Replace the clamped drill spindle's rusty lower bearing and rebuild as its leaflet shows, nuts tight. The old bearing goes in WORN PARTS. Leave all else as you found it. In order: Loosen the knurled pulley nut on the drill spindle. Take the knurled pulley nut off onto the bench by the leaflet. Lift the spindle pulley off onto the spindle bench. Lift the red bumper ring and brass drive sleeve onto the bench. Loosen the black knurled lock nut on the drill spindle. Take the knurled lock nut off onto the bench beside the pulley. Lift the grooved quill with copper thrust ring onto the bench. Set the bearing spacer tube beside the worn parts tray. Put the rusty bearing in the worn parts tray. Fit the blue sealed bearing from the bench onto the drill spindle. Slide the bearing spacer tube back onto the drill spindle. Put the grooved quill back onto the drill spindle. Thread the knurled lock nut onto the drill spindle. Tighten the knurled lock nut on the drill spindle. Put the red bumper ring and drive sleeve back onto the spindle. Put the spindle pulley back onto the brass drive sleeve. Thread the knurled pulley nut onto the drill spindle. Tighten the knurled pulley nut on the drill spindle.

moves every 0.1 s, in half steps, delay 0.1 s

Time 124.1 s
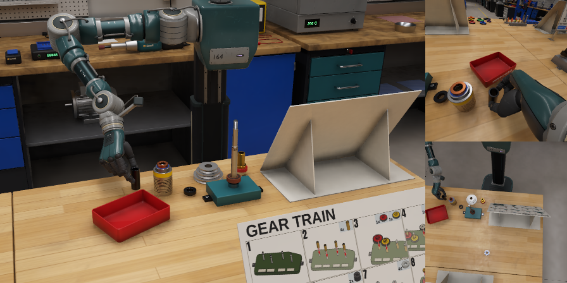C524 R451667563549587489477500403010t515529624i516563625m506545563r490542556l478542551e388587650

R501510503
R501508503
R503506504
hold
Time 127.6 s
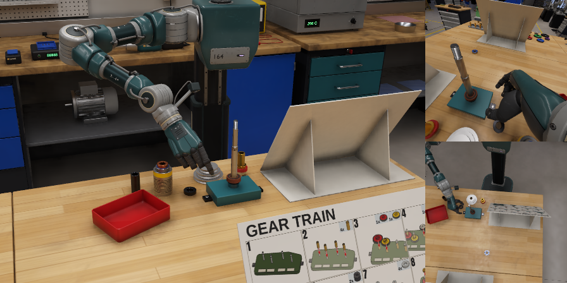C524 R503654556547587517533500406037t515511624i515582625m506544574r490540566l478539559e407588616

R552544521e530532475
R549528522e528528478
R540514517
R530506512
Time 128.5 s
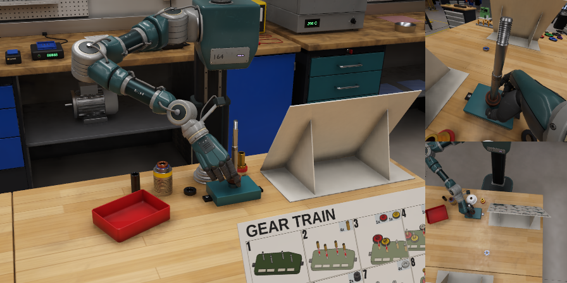C524 R518664560547587517535500406037t515511624i515582625m506544574r490540566l478539559e416597608

Rt500513500i500488500
Rt500511500i500489500
Rt500502500i501498500
Rt500507499i501494499m500500497r500500498l501500498
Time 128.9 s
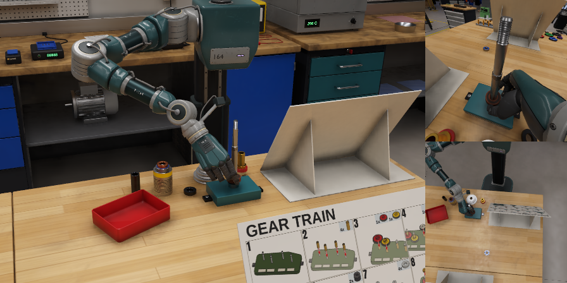C524 R518664561547587517535500406023t515520625i515572625m507544574r490540566l478539559e416597608

Rt501514497i502488497r500500497
Rt501515496m500500497l501501497
Rt502519495i502484496m500500497r500500497
Rm500500497r500500497l500500498
Rm500500497l500500498
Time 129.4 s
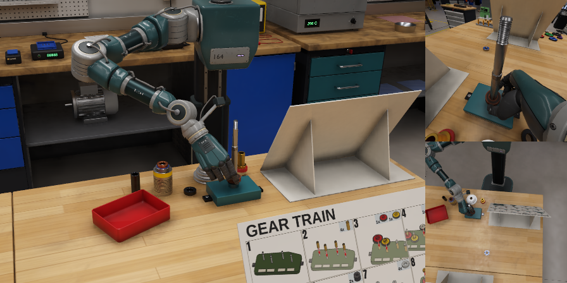C524 R518664561547587517535500406021t515521624i516570625m507544570r491540562l479540556e416597608

Rm500500497r500500497l500500498
Rt502518496m500500497l500501498
R504496502m500500497r499501497l500501498
R504486502
R503470504m500501498l500501498
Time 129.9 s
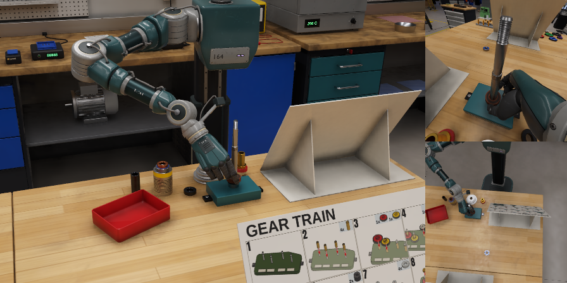C524 R518664561547587517535500406021t515521624i516570625m507544565r490540558l479541553e416597608

R501448503m500501498r500501499
R501430503
R503418504
R503412504r500501499e491458505
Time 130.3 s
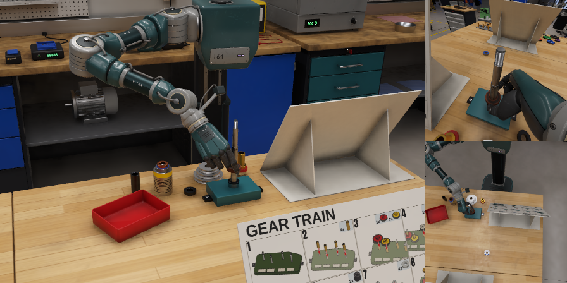C524 R518654561547587517535500406021t515521624i515570625m507545563r490542557l478542551e414592609

R503408504e494458504
R503408504
R503408504
R501410503
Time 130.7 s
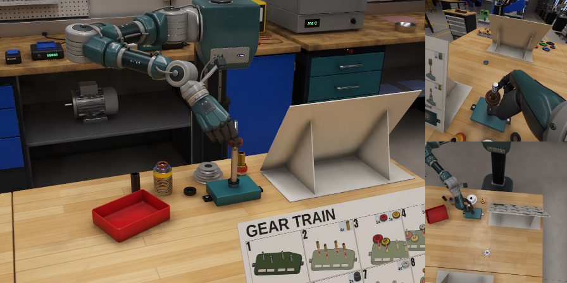C524 R518635561547587517535500406021t515521624i515570625m507545563r490542556l478542551e412584610

R494414499500502500500
R479424492500504500500e492472512
R450454476500506500500e476482526
R420488459500510500500
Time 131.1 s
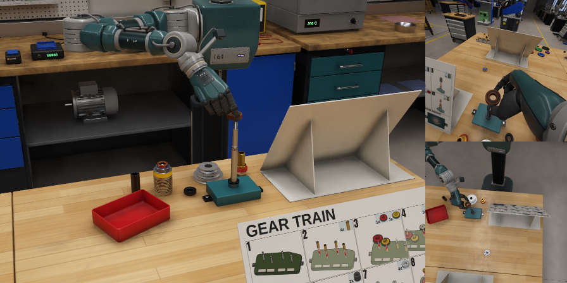C524 R516616559547587516533499406021t515521624i515570625m507545563r490542556l478542551e411578612

R407514453500510500500
R409530454500510500500
R417542455500508500500
R423554458500508500500
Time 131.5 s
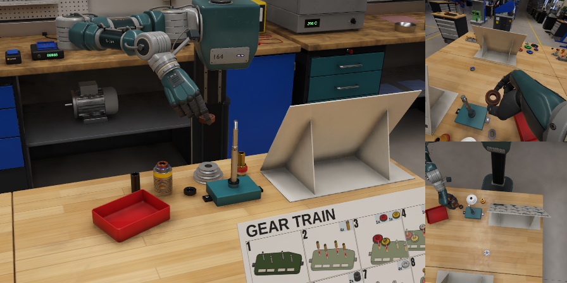C524 R497618549548587513526500404021t515521624i515570625m507545563r490542556l478542551e404580620

R425564462499506502500
R427568462499506502500
R427568462500506500500e495516506
R429568463500506500500e499514502
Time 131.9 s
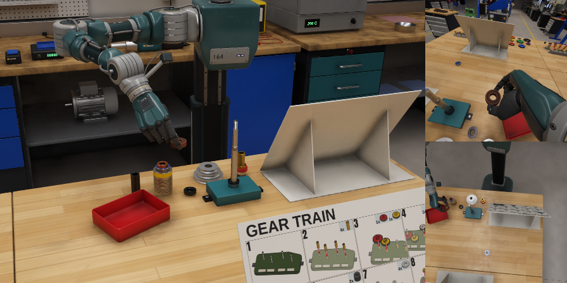C524 R480631540549587511522500402021t515521624i515570625m507545563r490542556l478542551e400585624

R429566463e502516496
R431568464499504502500
R442564469499506502500
R456564476
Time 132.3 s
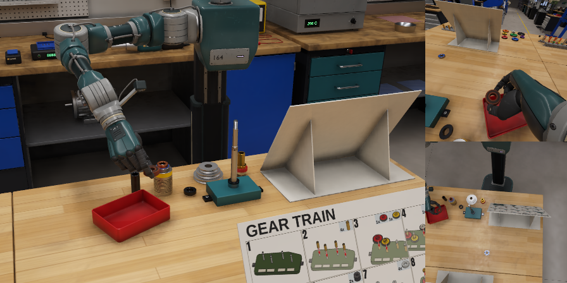C524 R464647531549587509519500402021t515521624i515570625m507545563r490542556l478542551e401588623

R475558488
R490546497
R499524502498502499500
hold
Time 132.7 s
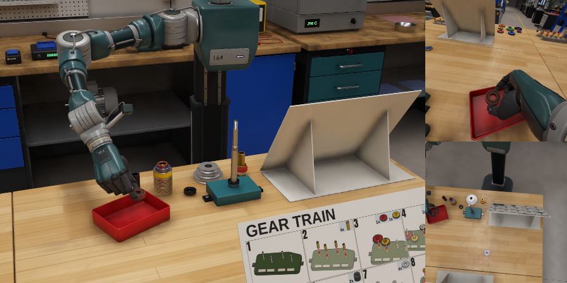C524 R457660527549587509517500401021t515521624i515570625m507545563r490542556l478542551e403593621

hold
hold
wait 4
R502496505
hold
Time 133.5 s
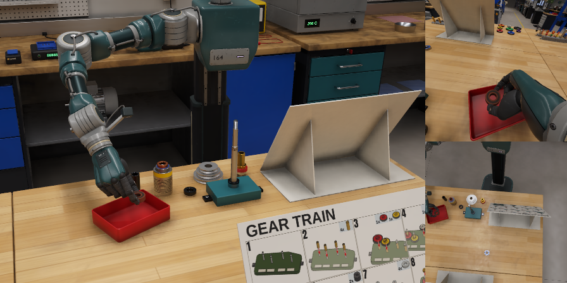C524 R457661527549587508516500401021t515521624i515570625m507545563r490542556l478542551e403594621

hold
hold
R499516502t503518496r500501500
R496534500
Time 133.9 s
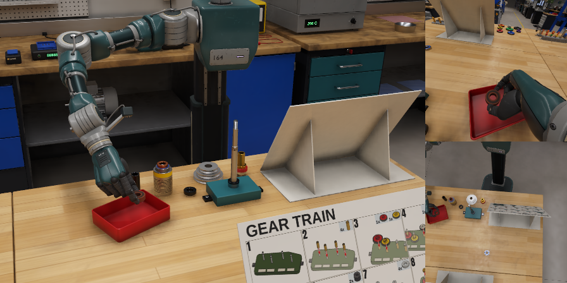C524 R457661527549587508516499401021t515521624i515570625m507545563r490542556l478542551e403594622

R497546501
R501546503500500500500
R501540503
R501530503
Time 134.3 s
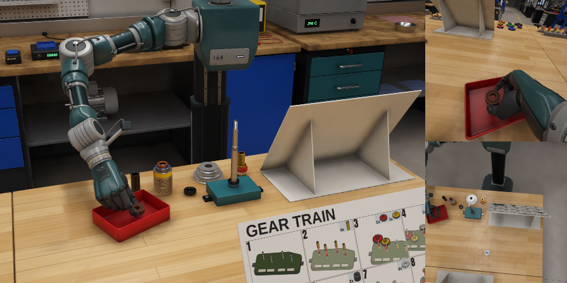C524 R456671527549587508516500401021t517521624i515570625m507545563r490543556l478542551e404598620

R503520504
R503512504
R501506503
hold
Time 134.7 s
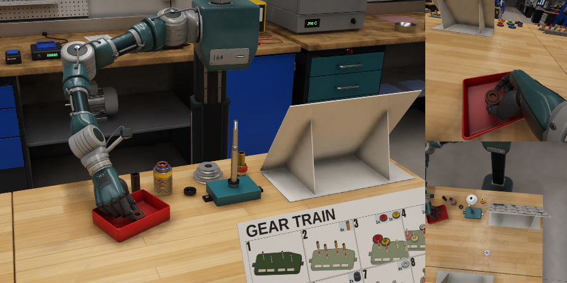C524 R456675527549587508516500401021t518521624i516570625m507545563r490543556l478542551e406601619

Rt499518496
hold
Rt499514498i501489498
Rt499505499i500496499
Rt500499500i500501500
Rt500499500i500501500
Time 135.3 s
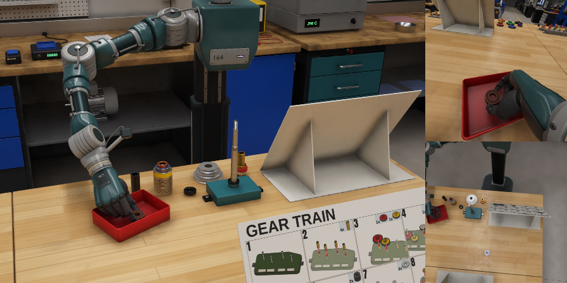C524 R456675527550586508516500401022t518521624i515570625m507545563r490543556l478542551e406601619

Rt500498500i500502500
Rt500497500i500503500
Rt499496500i500505500
Rt499496500
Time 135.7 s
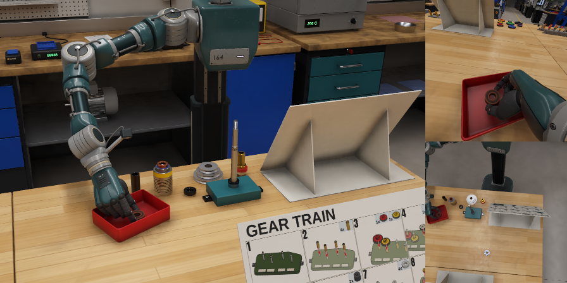C524 R456675527550587508516499401024t519519624i516572625m507545563r490543556l478542551e406601619

Rt499495500i500505501
hold
R502500505t498496500
R502482505i499503500
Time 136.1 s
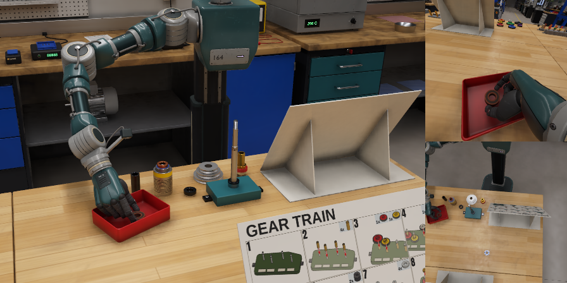C524 R456675527550587507516499401029t519515624i516575625m507545563r490543556l478542551e406601619

R505454504t498496500i499506500m500499502r500499502l500499501e493474501
R507422503t498496500i499507500m500499506r500498503l501498503e488460506
R518406504500498500500i500505500m500498507r500499503l501498506e489460508
R549418504502496501500t499499500m500499507r500499506l500500504
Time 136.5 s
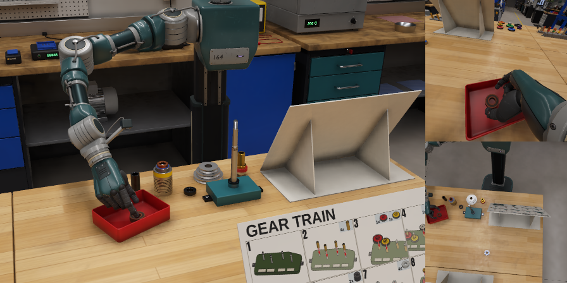C524 R457666527549587508516499401036t517511624i515581625m507544565r490542558l478541552e404596621

R583438503502494501500t499500500m500500506r500499505l500499502
R599448502500492500500r500499505l500500502
R602448501500492500500r500499503
R601448502500494500500l500500502e531474464
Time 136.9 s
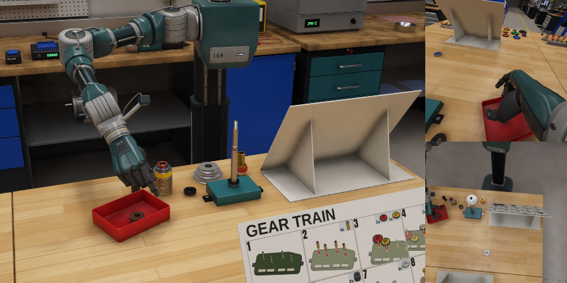C524 R471651527549587510520500402038t515510624i515583625m507543573r490540564l478539557e406590617

R598448503500494500500l500500502
R598448503500494500500
R601450502500494500500
R601450502498492499500
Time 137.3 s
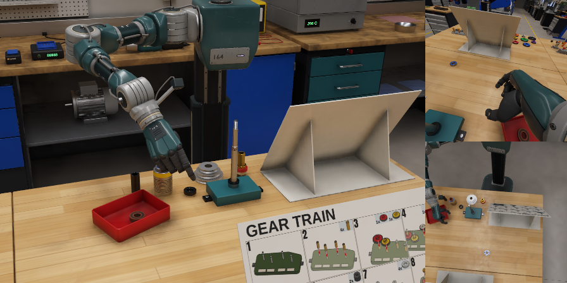C524 R493640527548587513525501403038t515510624i515583625m507543574r490540566l478539559e413585609

R599448502498492499500e551478463
R599450502500494500500e559472462
R598450503500494500500e562472463
R598450503500494500500
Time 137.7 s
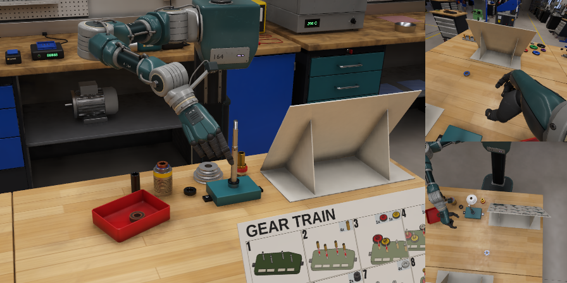C524 R515629526548587515530500405038t515510624i515583625m507543574r490540566l478539559e425580600

R599448502500494500500
R598450503500494500500
R598450503498494499500
R597450502498492499500e582478478
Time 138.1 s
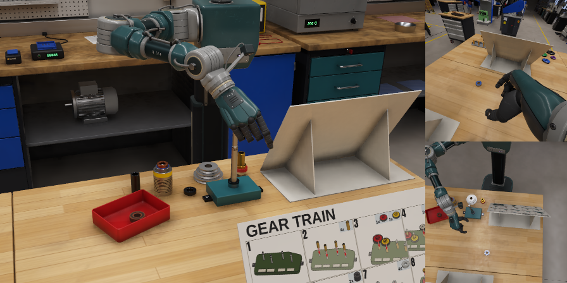C524 R536619526547587518535501406038t515510624i515583625m507543574r490540566l478539559e440575593

R591454504500494500500
R572464504500496500500
R550474502
R525486503498498499500
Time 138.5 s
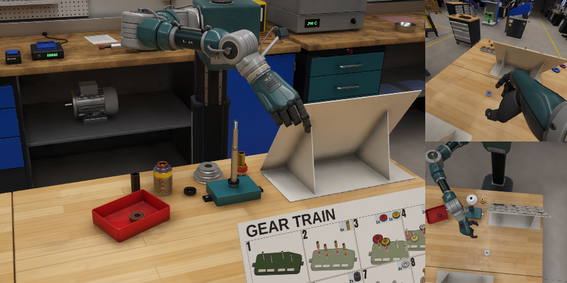C524 R555609526546587520539501408038t515510624i515583625m507543574r490540566l478539559e457570590

hold
hold
hold
hold
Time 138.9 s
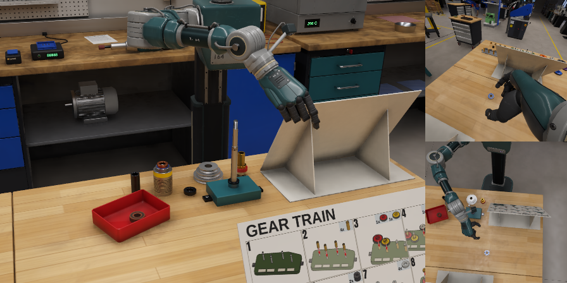C524 R558607526546587520540500408038t515510624i515583625m507543574r490540566l478539559e459570589

hold
hold
R501502503
hold
hold
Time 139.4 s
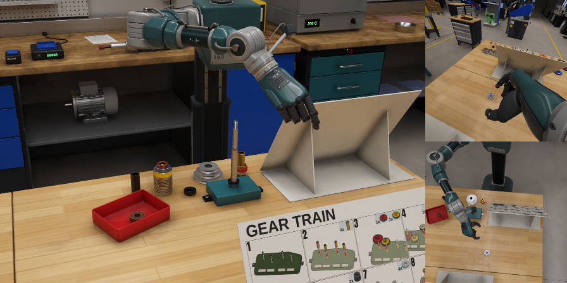C524 R558608526546587520540500408038t515510624i515583625m507543574r490540566l478539559e459570589

hold
B503500500
B510501500
B521503500
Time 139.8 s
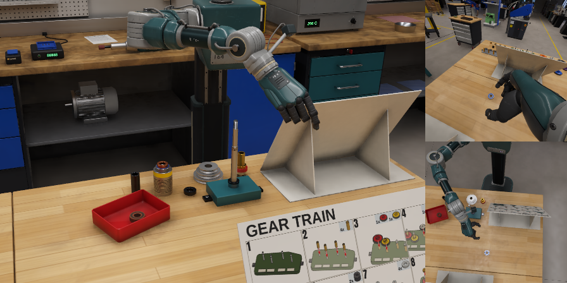C524 R558608526546587520540500408038t515510624i515583625m507543574r490540566l478539559e459570589

B531504500
B538505500
B540505500
B539505500
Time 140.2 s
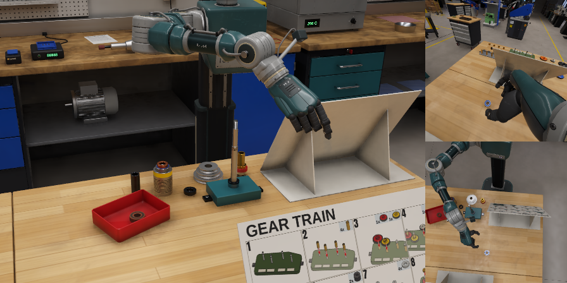C524 R563608512546587520540500408038t515510624i515583625m507543574r490540566l478539559e464571577

B535504500
B528503500
B519502500
hold
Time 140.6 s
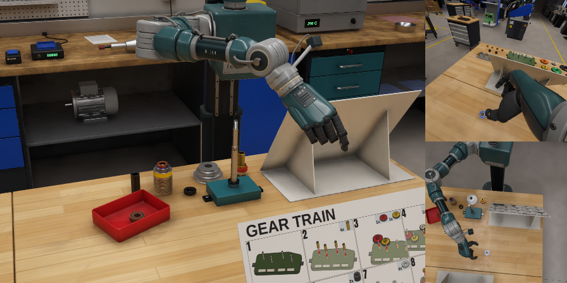C524 R568608498546587520540500408038t515510624i515583625m507543574r490540566l478539559e469570563

hold
hold
hold
hold
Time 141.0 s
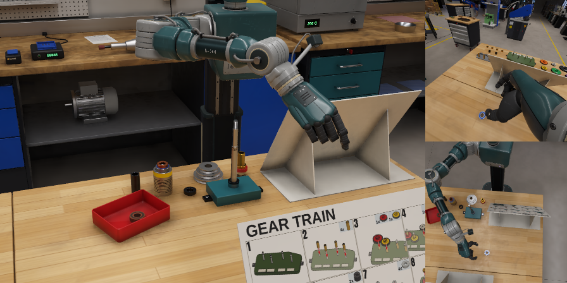C524 R568607499546587520540499408038t515510624i515583625m507543574r490540566l478539559e469570561

hold
hold
hold
hold
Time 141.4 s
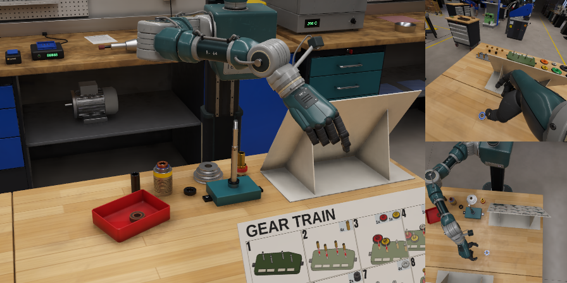C524 R569608498546587520540500408038t515510624i515583625m507543574r490540566l478539559e470570561

hold
R506520505
R510546507
R515570510
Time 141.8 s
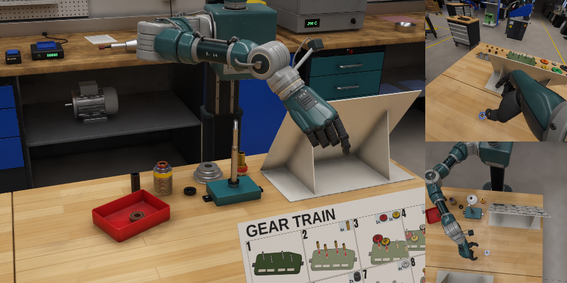C524 R569611498546587520540500408038t515510624i515583625m507543574r490540566l478539559e470571561

R519584511
R519594511e516538494
R519598511
R521598512
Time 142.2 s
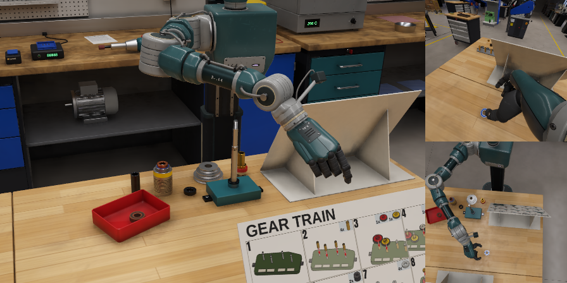C524 R573630500546587520540500408038t515510624i515583625m507543574r490540566l478539559e472578560

R519600511
R519598511
R519596511e533548501
R517588511
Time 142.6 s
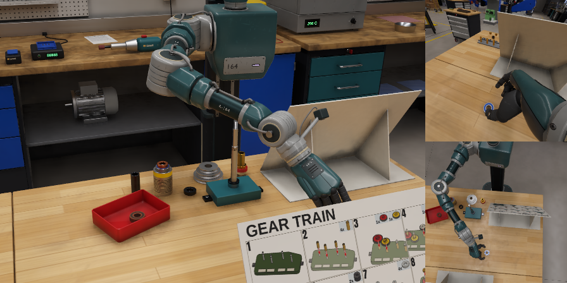C524 R577652502546586520540500408038t515510624i515583625m507543574r490540566l478539559e476590559

R512576508
R505560507
R503544504
R501524503
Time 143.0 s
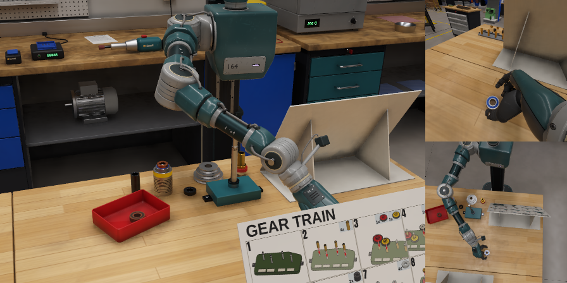C524 R579668503546586520540500408038t515510624i515583625m507543574r490540566l478539559e481599560

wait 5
R500498504
hold
hold
hold
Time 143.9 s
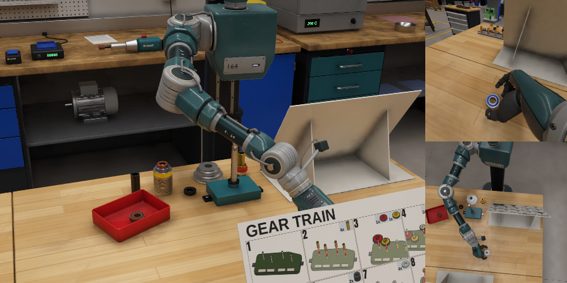C524 R578670503546587520540500408038t515510624i515583625m507543574r490540566l478539559e482601561

R503514504
R503528504
R503530504
R501522503
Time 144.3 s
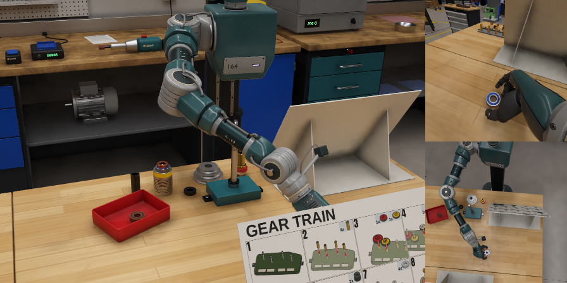C524 R579674503546586520540500408038t515510624i515583625m507543574r490540566l478539559e483603561

hold
hold
hold
Rt500506500i500494500
Rt500511500i500489500
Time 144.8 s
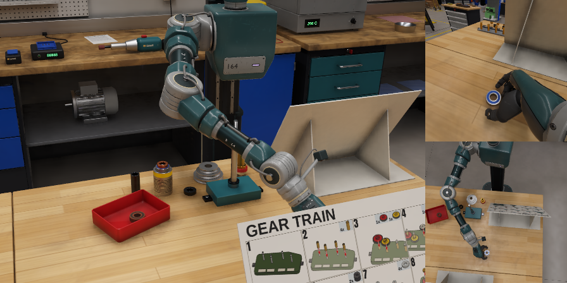C524 R579676503546586520540500408038t516510624i515583625m507543574r490540566l478539559e484605562

Rt500512500i500488500
Rt499511500i500490500
Rt499508500i500495500
Rt499500499i500497499
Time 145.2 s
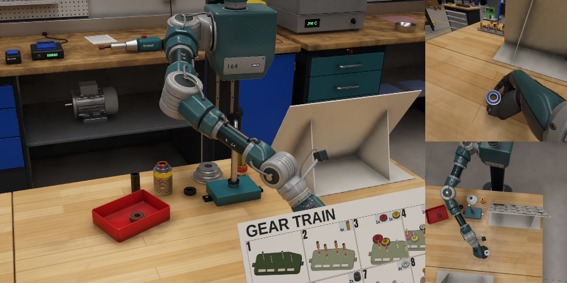C524 R579676503546586520540500408023t516520625i515572626m507543574r490540566l478539559e484605562

R501502503t500507498i501491498m500500498r500501498l501500498
Rt500512497i502485496m500500497r500500497
Rt499511498i501489498m500500497l501500497
Rt499513498i501488498m500500497r500500497
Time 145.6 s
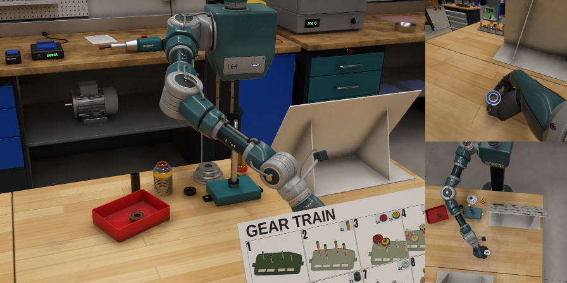C524 R579676503546586520540500408022t517520624i515570625m507543572r490540564l479540558e484606562

Rt500515497i502487497m500500497r500500497l500500498
Rt500516497i502486497m500500497l500500498
Rt500518496i502483496m500500497r500500497l500500498
R503492504m500500497l500501498
R503480504
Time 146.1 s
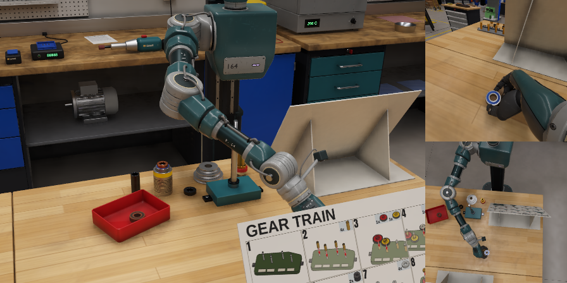C524 R579676503546586520540500408021t516520624i516570625m507543568r491540560l479540555e484606562

R501460503t501515497i502486496m500500497r499501498l500501498e495470493
R500440504t500510499i501491498l500501498
R502422505t500509499i501492498m500501498
R502408505t500511498i501490498r500501499
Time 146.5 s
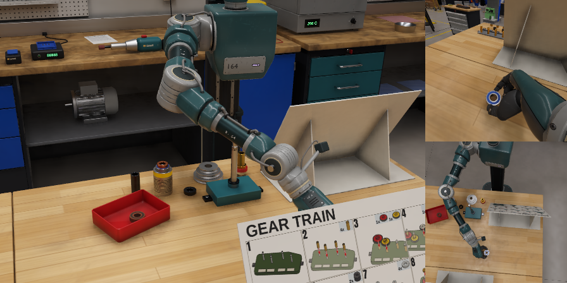C524 R579668502546587520540500408022t516520624i515570625m507543564r490541558l478541552e482599560

R503400504t501513498i502488498m500501499l500501499
R500400504t501515497i502486497r500501499e489446495
R502400505t501516497i502484496r500501499e490446497
R502398505t501518496i502483495r500502499e494452499
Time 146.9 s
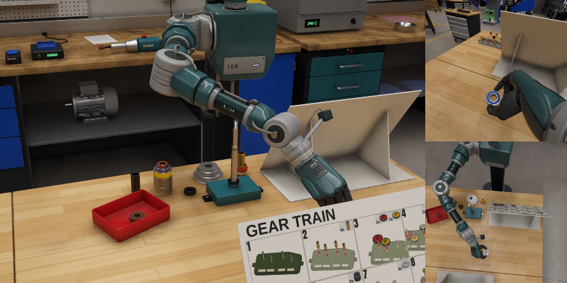C524 R579648503546587520540500408022t515520624i515570626m507545563r490541557l478542551e478588559

R503400504e497456501
R501400503t502518496e502456501
R502404505
R502408505
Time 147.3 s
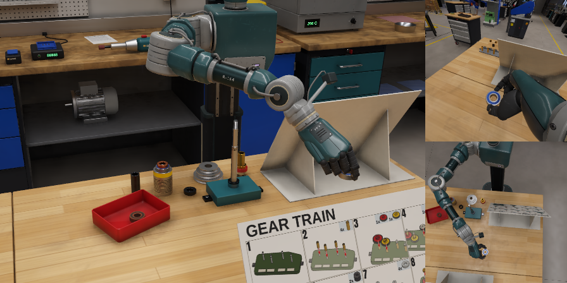C524 R579626502546587520540500408022t515520624i515569625m507545563r490543556l478542551e476576560

R503422504
R501440503
R501464503
hold
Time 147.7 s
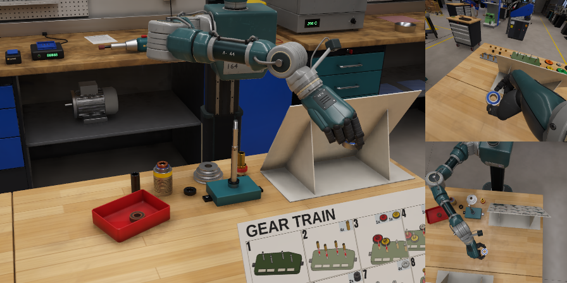C524 R579609503546587520540500408022t516520624i515569625m507545563r490543556l478542551e476570560

hold
hold
R502498505
B499500500
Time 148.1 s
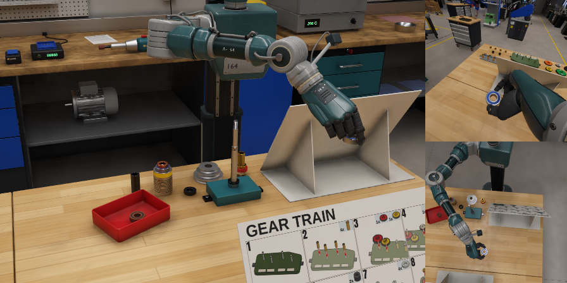C524 R579607503546587520540500408022t516520624i515569625m507545563r490543556l478542551e476569561

B491499500
B476497500
B460495500
B450494500
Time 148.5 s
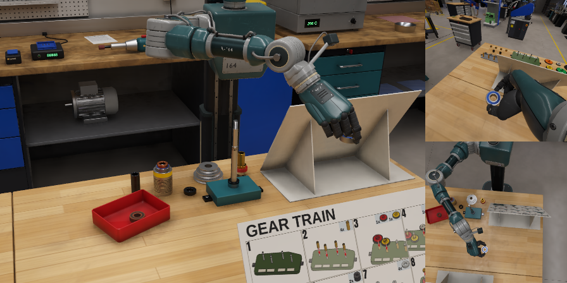C524 R577608508546587521540501408022t516520624i515569625m507545563r490543556l478542551e474569565

B449494500
B455495500
B467496500
B484498500
